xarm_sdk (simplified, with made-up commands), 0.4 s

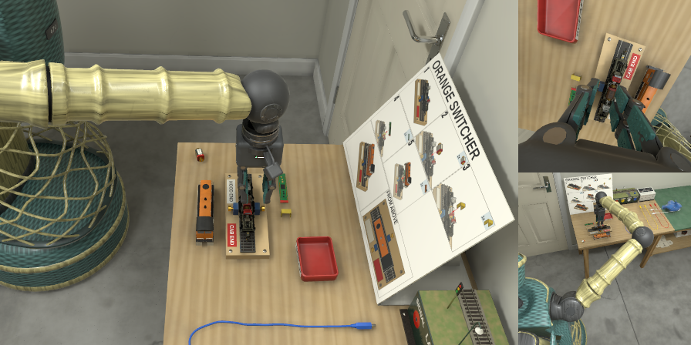R 795 -401 913, 1 1 -100, -97 -22 -1, 30. Camera 871 -1079 1715, -7 67 -74, 98 18 7
arm.set_servo_cartesian([795.1, -401.1, 912.9, -179.5, 0.2, -77.1])
arm.set_gripper_position(229)

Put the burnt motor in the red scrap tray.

arm.set_servo_cartesian([780.4, -401.3, 883.5, -179.9, 0.4, -77.1])
